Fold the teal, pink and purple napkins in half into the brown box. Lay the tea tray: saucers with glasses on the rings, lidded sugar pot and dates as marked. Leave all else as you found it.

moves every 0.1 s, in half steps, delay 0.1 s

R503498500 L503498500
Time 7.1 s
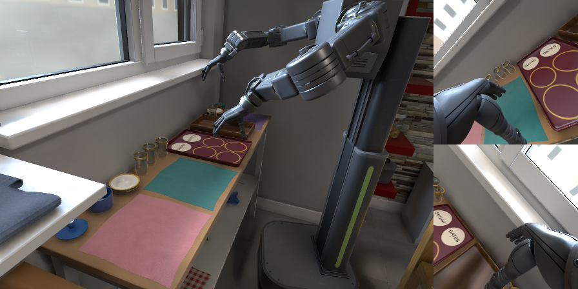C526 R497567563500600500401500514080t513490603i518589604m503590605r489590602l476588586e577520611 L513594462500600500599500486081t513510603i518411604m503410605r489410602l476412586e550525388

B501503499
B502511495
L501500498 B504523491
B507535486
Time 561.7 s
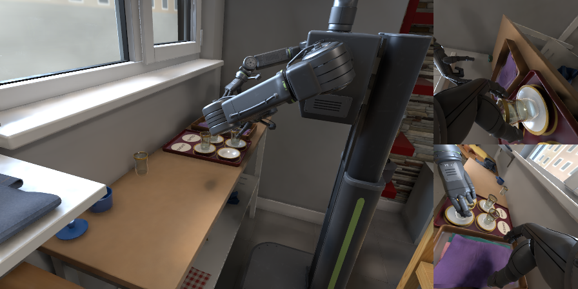C526 R521594561500600500418500443070t513498605i520580606m506581605r492534555l482533550e610529576 L525614514442582500500500400066t512500605i520422605m505421605r492467551l482467547e504568431

L501494498r500500502
L504488498i500499500r500500502e497488508
L507476501l500500501e482452526
L508470499r500500502e470412545
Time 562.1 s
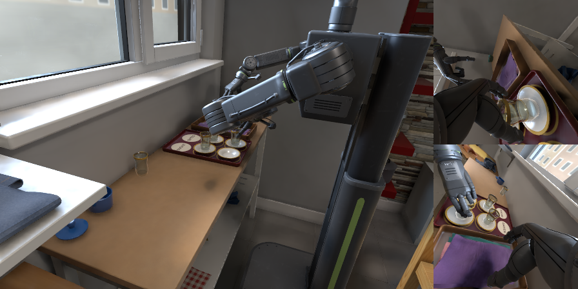C526 R521594560500600500418500443070t513498605i520580606m506581605r492534555l482533550e610529576 L525613514443582500500500400068t512501604i520421605m505421605r492466554l482467549e503566432

L508464499e469400549
L508462496m500499500e476402547
L509460495498500499500e484410541
L508460493e489416534
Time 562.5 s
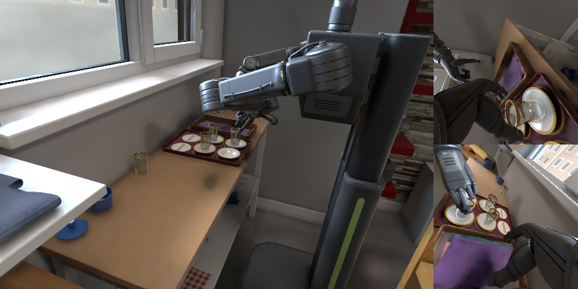C526 R521594561500600500418500443070t513498605i520580606m506581605r492534555l482533550e610530576 L527607514442582501500501400068t512501604i520421605m505420605r492466555l482467550e499552439

L501460486e486428517
L489464471e482444496
L474468449m500501500e469454465
L458474430
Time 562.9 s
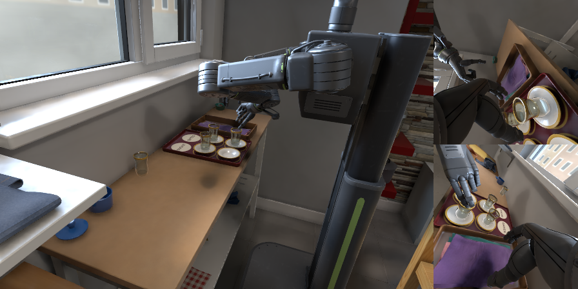C526 R521594561500600500418500443070t513498605i520580606m506581605r492534555l482533550e610529576 L525601509443582500499500400068t512501604i520421605m505420605r492466555l482467550e496542439

L445478417
L438480411
L426484409499496502500e457468396
L415488411e462462386
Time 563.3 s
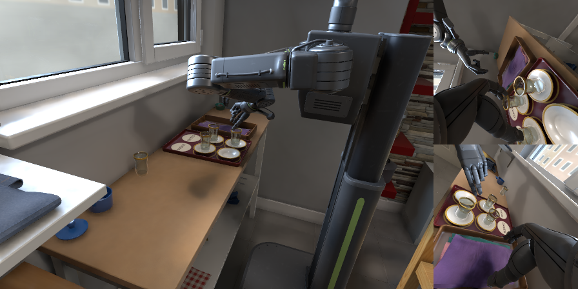C526 R521594560500600500418500443070t513498605i520580606m506581605r492534555l482533550e610529576 L516599498443582500499500400068t512501604i520421605m505421605r492466555l482467550e489537426

L402492411499494502500e469462380
L395496413498492499500e475462372
L391498412500492500500e485466369
L388498413500492500500e495468372
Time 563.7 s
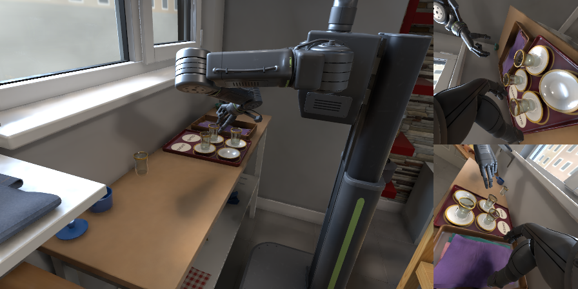C526 R521594560500600500418500443070t513498605i520580606m506581605r492534555l482533550e610529576 L501598485443582498503500400068t512501604i520421605m505421605r492466555l482467550e484531407

L388498413500492500500e503468373
L388498413500492500500e511468382
L391500418
L395502423500494500500
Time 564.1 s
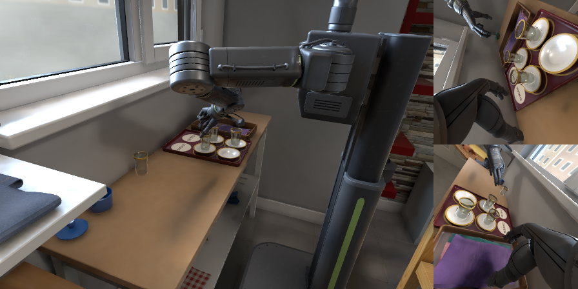C526 R521594560500600500418500443070t513498605i520580606m506581605r492534555l482533550e610529576 L483598472443582496507500400068t512501604i520421605m505421605r492466555l482467550e485527388

L402506434
L407510443
L413512452
L415516456
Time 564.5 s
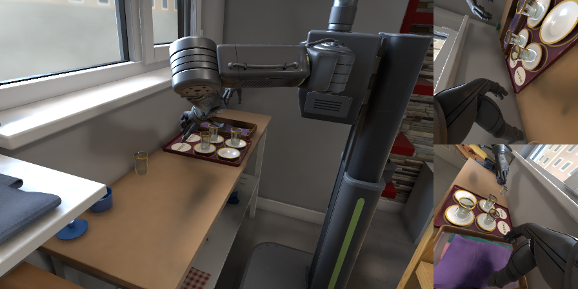C526 R521594560500600500418500443070t513498605i520580606m506581605r492534555l482533550e610529576 L467600462443582495508500400068t512501604i520421605m505421605r492466555l482467550e488525377

L415516459e508494481
L417516461e505494486
L418514459e503490492
L421514461e503498492
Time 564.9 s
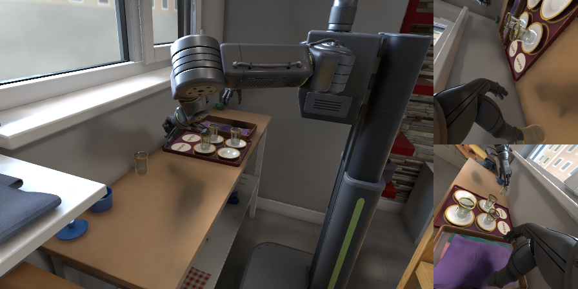C526 R521594560500600500418500443070t513498605i520580606m506581605r492534555l482533550e610530576 L454602456443582495508500400068t512501604i520421605m505421605r492466555l482467550e489524374

L433512466e500498500
L447508474
L468504483
hold
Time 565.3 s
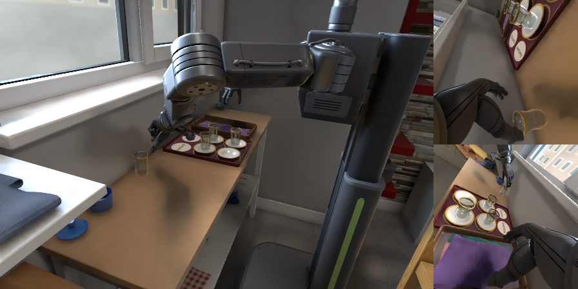C526 R521594560500600500418500443070t513498605i520580606m506581605r492534555l482533550e610529576 L446604453443582495508500400068t512501604i520421605m505421605r492466555l482467550e490523373

hold
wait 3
L500502497
L497506498
L494508498
